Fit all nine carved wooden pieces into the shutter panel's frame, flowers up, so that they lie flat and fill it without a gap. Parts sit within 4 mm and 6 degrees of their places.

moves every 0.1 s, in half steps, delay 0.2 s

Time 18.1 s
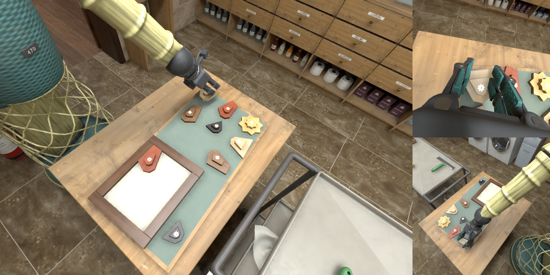C558 R510643394547579540565500424041e406507345

R461496405500506502500
R460500405500506500500e463492412
R459500403500506500500e460496413
R459500403500506500500e459494426
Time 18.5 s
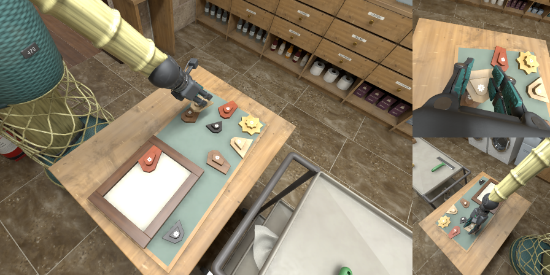C558 R501641373548579538562500422041e398504326

R460500405498506500500e456492433
R458498406499506502500
R460500405500506502500
R460502405500506500500
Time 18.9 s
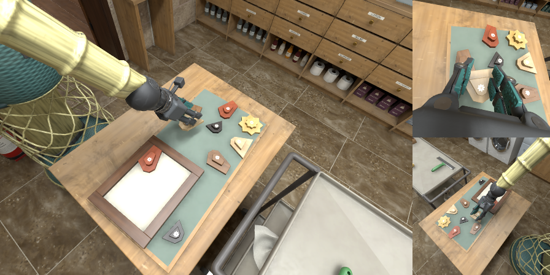C558 R492641352550579536558500419041e388503310

R460502405500506500500
R461504411
R466510422498504500500
R477522440498504500500
